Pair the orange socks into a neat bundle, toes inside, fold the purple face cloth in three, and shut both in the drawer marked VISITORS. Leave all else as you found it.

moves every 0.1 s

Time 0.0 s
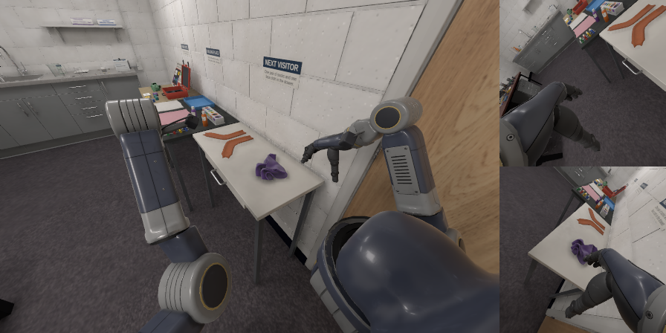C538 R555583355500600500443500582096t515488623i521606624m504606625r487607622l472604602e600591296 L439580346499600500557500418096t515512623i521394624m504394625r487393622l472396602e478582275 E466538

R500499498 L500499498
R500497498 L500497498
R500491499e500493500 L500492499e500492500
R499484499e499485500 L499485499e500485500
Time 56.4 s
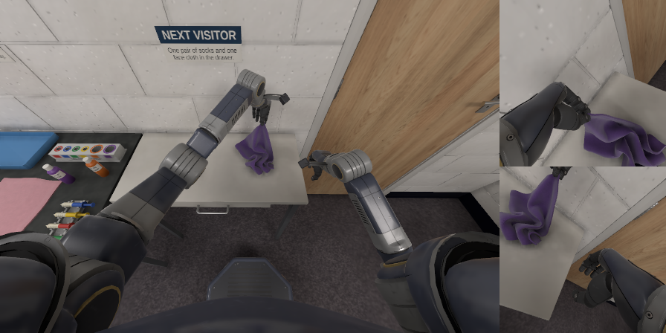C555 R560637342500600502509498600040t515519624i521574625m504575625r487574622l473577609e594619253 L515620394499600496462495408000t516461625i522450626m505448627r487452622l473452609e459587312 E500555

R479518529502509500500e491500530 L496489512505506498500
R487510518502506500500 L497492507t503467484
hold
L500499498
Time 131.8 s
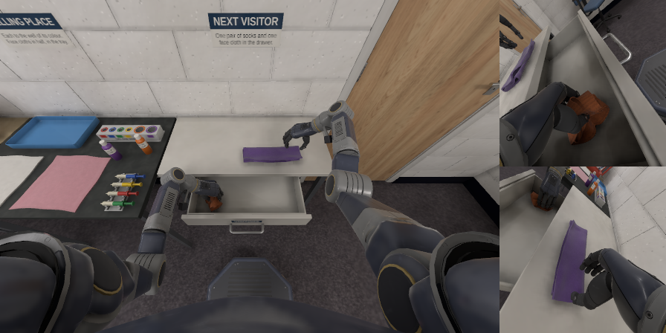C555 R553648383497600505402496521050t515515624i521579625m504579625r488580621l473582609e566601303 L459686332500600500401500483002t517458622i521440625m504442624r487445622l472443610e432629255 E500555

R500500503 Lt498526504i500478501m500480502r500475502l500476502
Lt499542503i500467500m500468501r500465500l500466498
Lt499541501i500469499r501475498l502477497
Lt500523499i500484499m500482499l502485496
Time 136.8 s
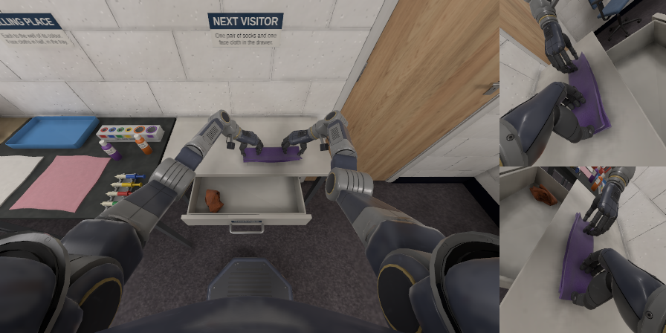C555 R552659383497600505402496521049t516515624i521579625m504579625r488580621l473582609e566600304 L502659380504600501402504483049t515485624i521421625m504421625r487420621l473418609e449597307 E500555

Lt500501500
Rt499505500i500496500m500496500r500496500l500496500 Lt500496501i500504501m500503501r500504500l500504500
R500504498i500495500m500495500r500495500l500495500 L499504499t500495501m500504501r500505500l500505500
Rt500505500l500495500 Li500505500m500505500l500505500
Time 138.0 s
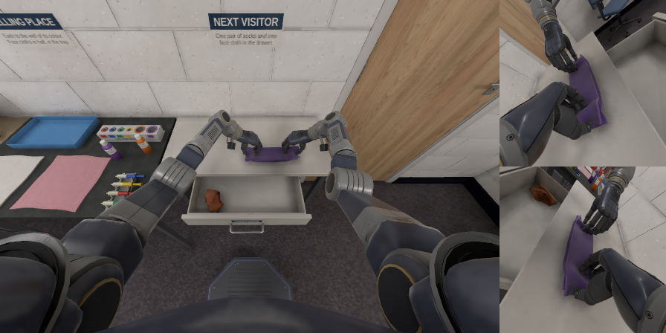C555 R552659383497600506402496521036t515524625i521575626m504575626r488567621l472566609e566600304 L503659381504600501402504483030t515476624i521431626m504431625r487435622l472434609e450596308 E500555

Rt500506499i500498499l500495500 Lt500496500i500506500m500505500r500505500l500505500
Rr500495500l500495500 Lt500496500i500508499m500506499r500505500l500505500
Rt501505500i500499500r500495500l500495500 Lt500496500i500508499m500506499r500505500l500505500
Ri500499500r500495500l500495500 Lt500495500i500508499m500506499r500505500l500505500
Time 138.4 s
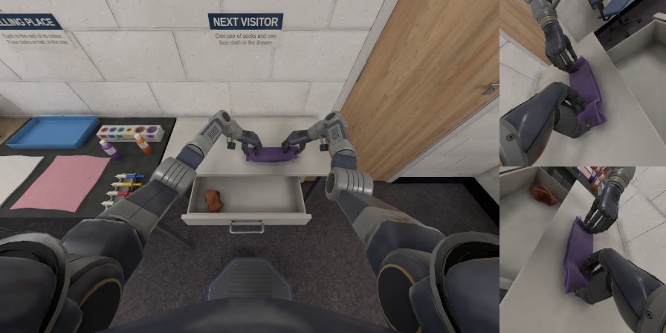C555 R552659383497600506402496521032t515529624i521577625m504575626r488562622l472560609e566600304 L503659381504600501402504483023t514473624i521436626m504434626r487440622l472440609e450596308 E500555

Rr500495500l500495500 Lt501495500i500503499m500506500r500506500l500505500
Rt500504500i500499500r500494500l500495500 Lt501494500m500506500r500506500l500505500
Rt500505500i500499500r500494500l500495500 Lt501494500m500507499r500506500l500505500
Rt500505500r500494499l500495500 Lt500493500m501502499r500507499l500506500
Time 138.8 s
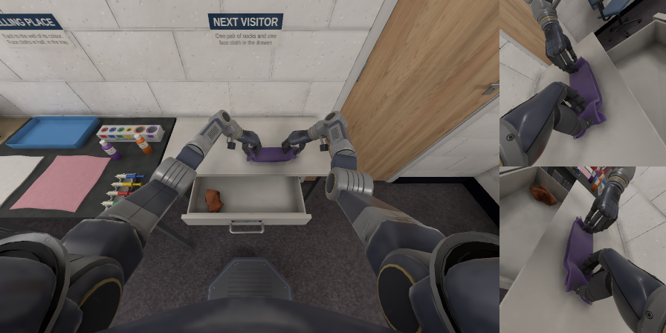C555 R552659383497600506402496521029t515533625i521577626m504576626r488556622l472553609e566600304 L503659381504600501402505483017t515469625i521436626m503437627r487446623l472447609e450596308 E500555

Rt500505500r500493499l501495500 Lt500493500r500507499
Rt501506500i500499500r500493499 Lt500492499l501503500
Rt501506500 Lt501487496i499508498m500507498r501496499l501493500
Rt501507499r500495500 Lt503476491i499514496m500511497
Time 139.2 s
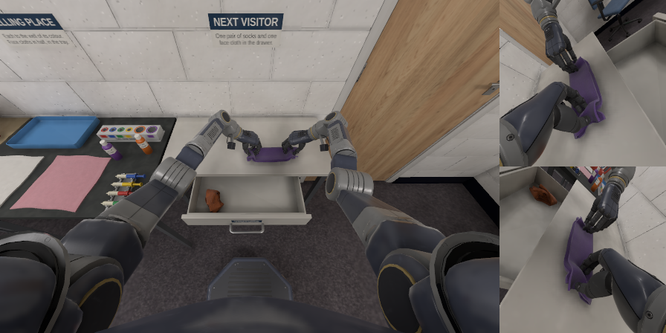C555 R552659383497600506402496521026t515536625i521578626m504576626r487550622l473549609e566600304 L503659381504600501402504483011t514463624i521437626m504437626r487449621l473447609e450596308 E500555

Rt500508499i500499500 Lt504469485i499519493m500513495l500494500
Rt500509499i500499500 Lt504473487
Rm500499499 Li499517494
Rt501507499i500499500
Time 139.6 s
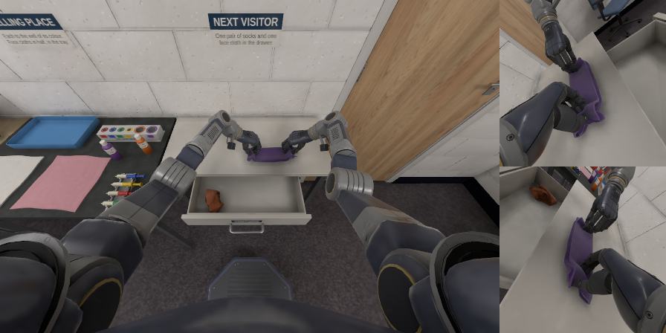C555 R552659383497600506402496521022t514541626i521579626m504577625r487548622l473549609e566600304 L503659381505600501402505483005t514459623i520438625m504439626r488446621l472444609e450597308 E500555

Rt502512495i500494499m500496499r500522499l498516501 Lt504476488
Rt503522490i500488498m500492499r500523499l500525500
Rt504529485i500482497m500489498
R500504498t504523487
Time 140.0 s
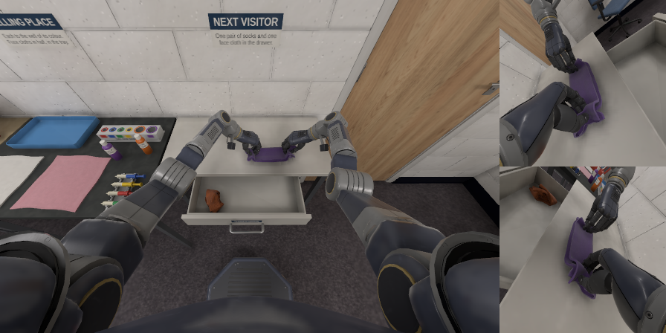C555 R552659383497600506402496521009t514553621i521577625m504576625r487569621l473572610e566600304 L503659381505600501402505483005t514459623i520438625m504439626r488446621l472444609e450597308 E500555

Rt504519489
hold
Ri499485497
hold
R500502497 L497502497
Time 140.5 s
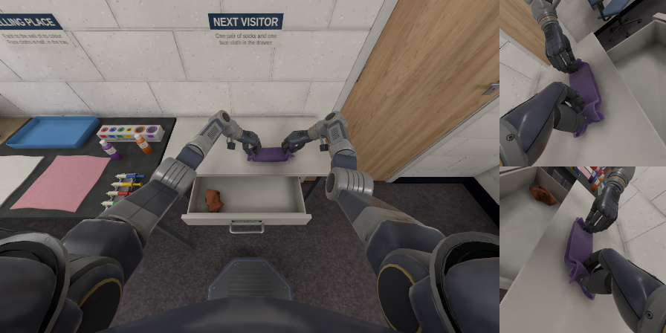C555 R552659383497600506402495521008t514553620i521577625m504576625r487570621l473574609e566600304 L503659381505600501402505483005t514459623i520438625m504439626r488446621l472444609e450597308 E500555

R499490493 L498491494
R497479487 L498480488e483509494
R493478477 L495478478m501511496
R489484467 L492484467r500501500
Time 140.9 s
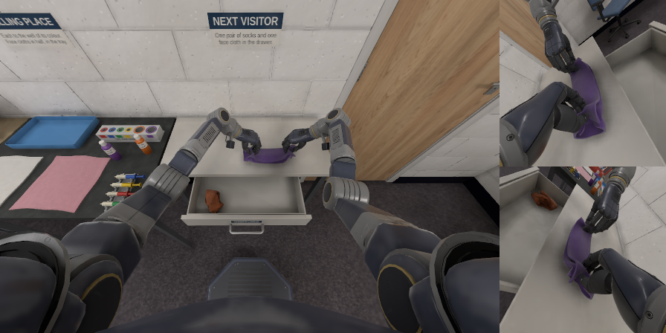C555 R551653377498600506402496521007t514554620i521576625m504574625r487570621l473574609e564607297 L502653375504600501402504483005t514458623i520438625m504439626r488445621l472443609e443602303 E500555

R487492459498499500500 L488492460
R486497455498498500500 L486497457l500501500
R485499454498498500500l500499500 L486500456i500517494
R485500454498498501500 L486500456
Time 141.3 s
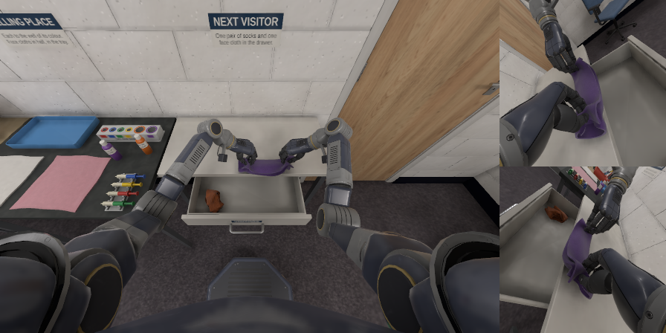C555 R546651362498600505402497520007t514554620i521576625m504574625r487571621l473574609e561620284 L498651361504600501402504483005t514459623i520438625m504439626r488446621l472444609e434615289 E500555

R485500454497498501500 L485501455
R486502455 L486502456t504475488m500511495
R487508460498499500500 L487508462499500501500e496517465
R489516467498499500500 L489516469
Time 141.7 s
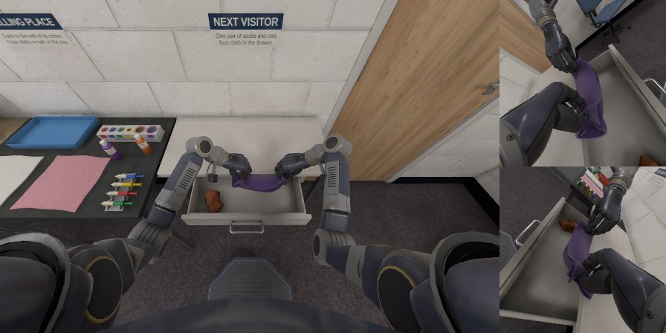C555 R540651343497600502402497518007t515554620i521576625m504574625r487571621l473573609e557628269 L492651342504600501402504482005t514459623i521439625m504440626r488446621l472444609e431624272 E500555

R491527478 L491528479
R493537486 L493537487500500500500
R495542491 L494542492
R496541494500500501500 L496542495
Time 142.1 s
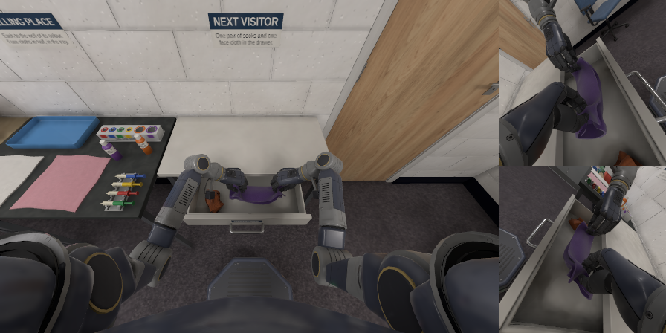C555 R536664334497600500402497517007t515554620i521576625m504574625r487571621l473573609e556630259 L488664334504600501402504482004t514459623i521439625m503440626r488446621l472444609e434629261 E500555

R498538497501500502500 L497538497500500498500
R500534498501500504500 L497534498500500496500
R501532498501500504500 L497532499501500496500
R501528499501500504500t503516491 L498528499502500496500t504476488m501510496
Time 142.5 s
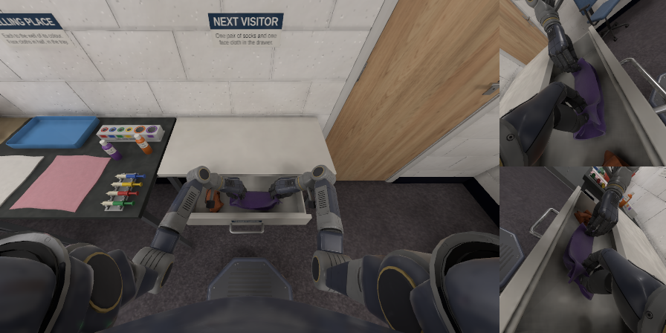C555 R535683333492600501402492517007t515554620i521576625m504574625r487571621l473573609e555631257 L487683333508600501402508482004t514459623i521439625m503440626r488446621l472444609e436629258 E500555

R502517499t502503497i500490499m501496499r500503500l500503500 L499517499t503487494i500508497m501503498r499493501l499493501
R503505499t501478504i500499500m500503500r500508500l500508500 L498506499t501511501i500492500m500489500r500486501l497483501
R503502499t501464504i500505500m500507500r500511500l500511500 L497503499t501527502i500481500m500482500r500475500l500476500
R504502500t500460503i500506500m500508500 L497503499t500531502i500480500m500483500r501481500l501479499
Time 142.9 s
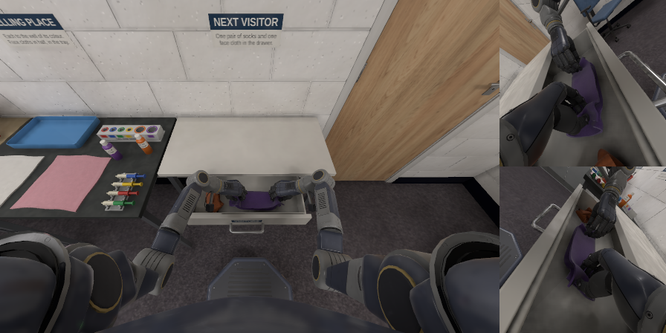C555 R536686334490599502402489517025t515537623i521577625m504576625r487577621l473580610e556631258 L486687334511599503402511482017t515464623i521432625m504432625r487432622l470429611e436630258 E500555

Rt500466500i500506500m500508501 L497503499t500532501i500482500m500481500
R503502498t500472498i500505500 L496503498t500528499i500488499m500486499r500494500l501494499
R503503498t500478498m500504500 L496503498t500527499i499492499m500489499
R503501499t499494499i500499500m500501500r500498500l500498500 L496504498t500524499
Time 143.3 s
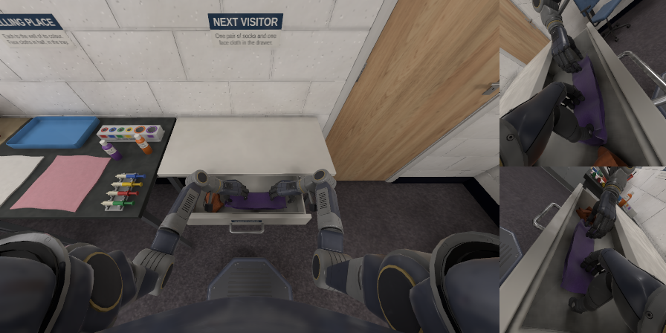C555 R537687334490599502402489517069t516501623i521586625m504585625r487582621l473584609e556631258 L485686334510599503402511483057t515484623i521413625m504413624r488419622l472416609e436630257 E500555

R502500499t500517501i500492500m500495499r500495500l500495500 L495504499t500513500i500502500r500501500l500502500
R502501499t500505502i500496500m500497500r500501500l500501500 L495504499t500492501i500511501m500505501
R503501499t500505501m500497500 L494504499t501478498i500517500m500510500
R503500499t500501500i500498500m500499500r501500500l500501500 Lt501474496i500517499m500511500
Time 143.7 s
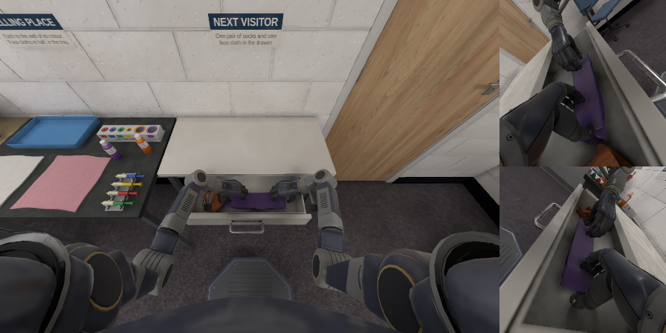C555 R538687334489599502402489517061t515508624i521583625m504584625r487581621l472584609e556630259 L484686334510599503402510482045t516478623i521421625m504415625r488419622l472418609e436630258 E500555

Rt500515499i500491500m500495500r501496500l500496500 Lt501480496i500513498m500510499r500504500l500504500
R502501499t501526497i500485499m500492499l500495500 Lt500493499m500509500r500509500l500509500
Rt501525496i500483498m500490499r500495500l500495500 L499501498t500503502i500506500m500508500r500511500l500510500
Rt500490501i500504500m500499500r500504500l500504500 Lt499507503i500503500r500509499l500508500
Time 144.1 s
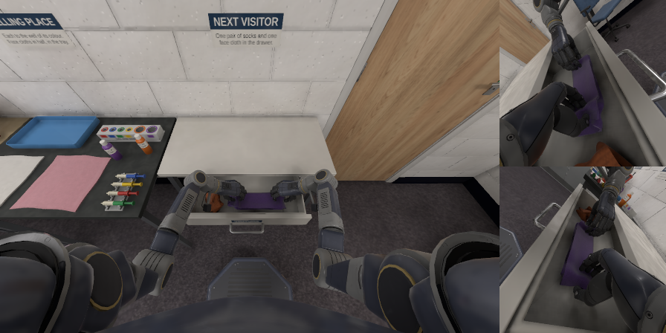C555 R538687333489599502402489517037t516527623i521576625m504581625r488579621l473580609e556630258 L484687333511599503402511483020t516461620i521430624m504424625r488424622l472424609e436630257 E500555

Ri500510501r499506500 Lt500507503m500504500r500507499l500505500
Ri500512501m500502501 Lt499507502i500503500r500505500l500504500
Ri500508500 Lt499507502i500502500
Ri500506500r500501500 Lt499507502
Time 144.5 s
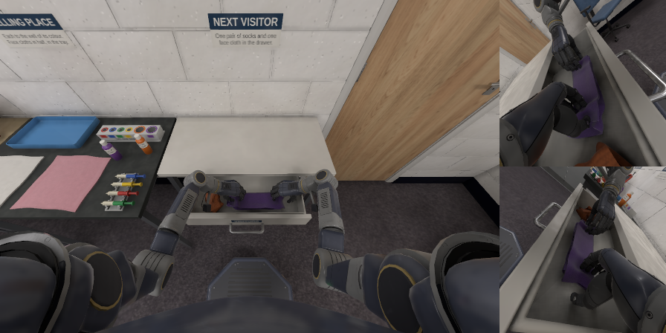C555 R539687333489599502402489517055t515513624i521581626m504583625r487583621l472584610e556630258 L484687333511599503402511483021t516465622i521431625m504428625r488433622l472431609e436630257 E500555

R500494499r500499500 L498495499499500501500t500507502l500501500
R500477499499500497500i500503500 L498478499499500503500i501500500r500501500
R500462498499500495500t500505500i500494500m500494500r500495500l500496500 L497463499499500504500t500506502i500499501m500500501r500499500l500499500
R500455496499500495500i500489500m500494500r500495500 L496455498499500505500t499514502i500489502m500490501r499488501l500490501
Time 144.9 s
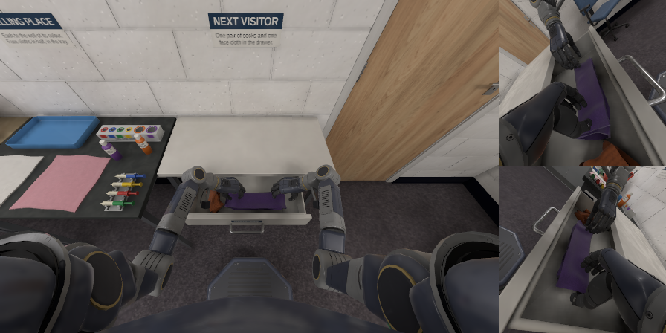C555 R539678333493600501402493517056t515512625i521585626m504581626r487582621l472583610e556631257 L483678333507600501402508482028t515472624i521431625m504429625r488434622l472432609e436630256 E500555

R501456490500504497500i500490500m500494500r500495500 L492454496499499505500t499526501i500476501m500478501r499476501l500479499e492497504
R502458482500514500500t499504500m500496500r500495500l500497500 L484454493499496504500t500530500i500473500m500478501r500471500l499475497
R501462474501522503500t500505499m500498499l500497500 L477455491499493503500i500481499m500482499l501482496
R501470469502525505500t500501500i500499500r500499500l500500499 L473458489499490502500r500488498
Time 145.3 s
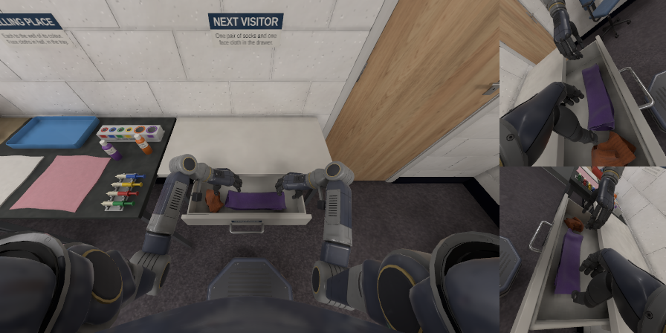C555 R540660326494600503406494535042t515518624i521575626m504575626r487575621l472578610e554632248 L476658331501600501403501477084t515503625i521403626m504405626r487405623l471406607e434629256 E500555

R500481465504525506500t500504499i500496499m500498499r500499500l500499500 L470463488499488501500t500503499r500495499l501495498
R499493462506525507500t500499500i500499500m500499500l500499500 L468469488499484501500
R498502461507525507500 L466474489499481501500l500497499
R497506460507525507500 L466476489500479500500
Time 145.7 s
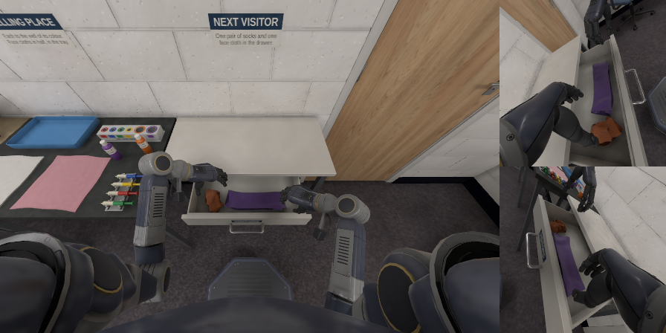C555 R539655313488599513424483562038t515520624i521573625m504574625r487575621l472577609e546627218 L464645327500600500409500458090t515506624i521401626m504401625r487400622l472401605e436631251 E500555

R496507460507525508500i500501500 L466476489500479500500
R496507461508525508500e477442430 L466477489499480500500
R498506467507522506500e491445444 L472481491499483500500
R501504481503512502500e499468471 L485490495
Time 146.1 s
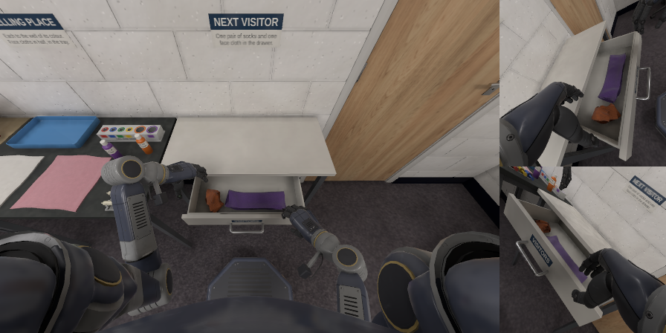C555 R538658296485594530457466584040t515519624i521574625m504574625r487574621l472577609e537604189 L448634322501600500428501430090t515506624i521401626m504401625r487400622l473401605e439631249 E500555

R501502494 L497497499500498501500
hold
hold
hold
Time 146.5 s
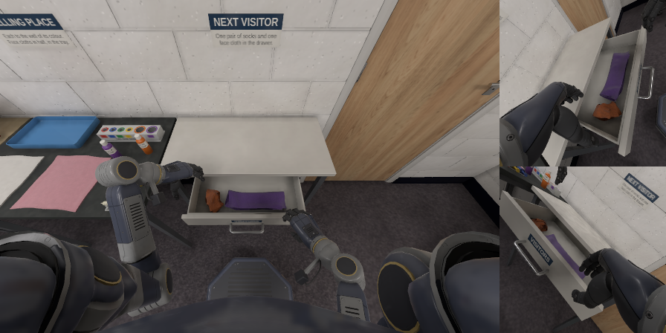C555 R538658295486594531460466585040t515519624i521574625m504574625r487574621l472577609e537602186 L447634322500600500430500429090t515506624i521401626m504401625r487400622l473401605e438631249 E500555

hold
L501499499
L502499500
hold
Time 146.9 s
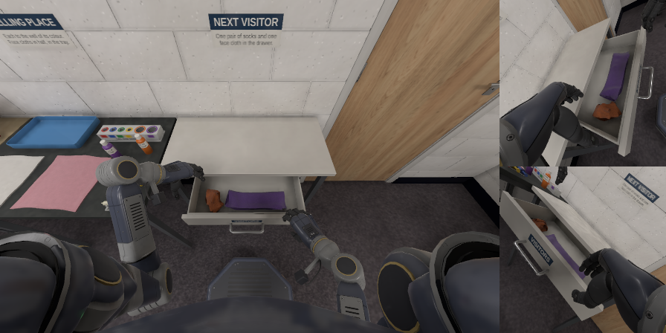C555 R538658295486594531460466585040t515519624i521574625m504574625r487574621l472577609e537602187 L448634322500600500430500429090t515506624i521401626m504401625r487400622l473401605e438631249 E500555

hold
hold
Re505500498
Re517499495
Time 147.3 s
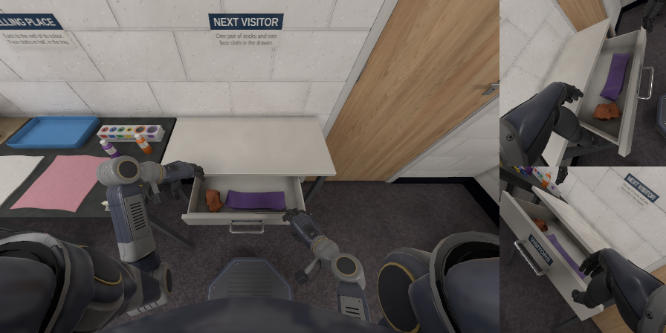C555 R538658295486594531460466585040t515519624i521574625m504574625r487574621l472577609e538602186 L448634322500600500430500429090t515506624i521401626m504401625r487400622l473401605e438631249 E500555

Re528498493
R501500499e532498493
Re532497495
Re532497497
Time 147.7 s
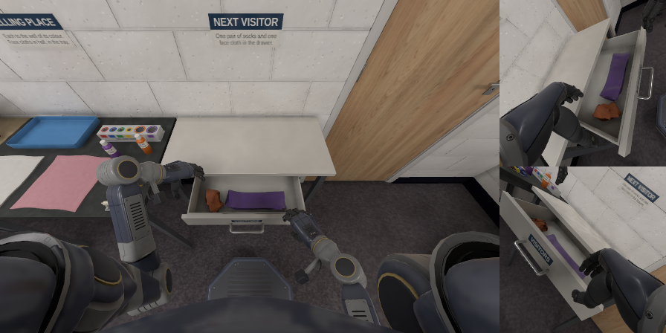C555 R538658295485594531460466585040t515519624i521574625m504574625r487574621l472577609e551601184 L448633322500600500430500429090t515506624i521401626m504401625r487400622l473401605e438631249 E500555

Re531497498
Re530497500
Re529496501
R496511498503506501500e526494501
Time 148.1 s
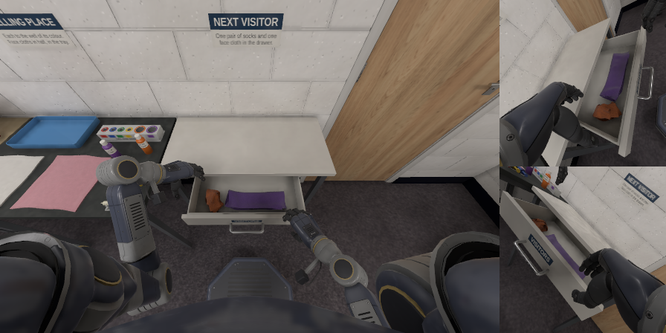C555 R538659295486594532461465585040t515519624i521574625m504574625r487574621l472577609e564599184 L448633322500600500430500429090t515506624i521401626m504401625r487400622l473401605e438631249 E500555

R491530494506515501500e522495502
R487543491508520502500e521504509
R485546489509522502500e516516517
R487542492508521501500e502524520
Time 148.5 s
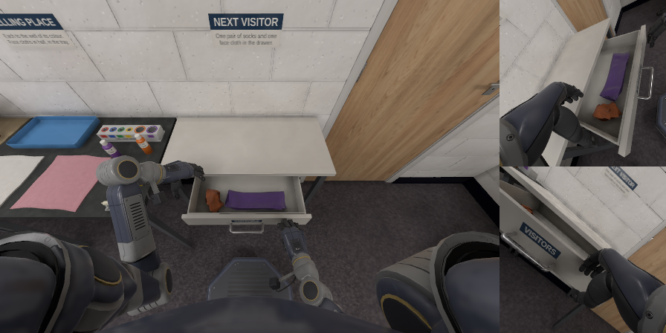C555 R533674292492590543484456588040t515519624i521574625m504574625r487574621l472577609e573601188 L448633322500600500430500429090t515506624i521401626m504401625r487400622l473401605e438631249 E500555

R491534500507516500500
R494523511506510500500
R497513520504505500500
R499507527504502500500
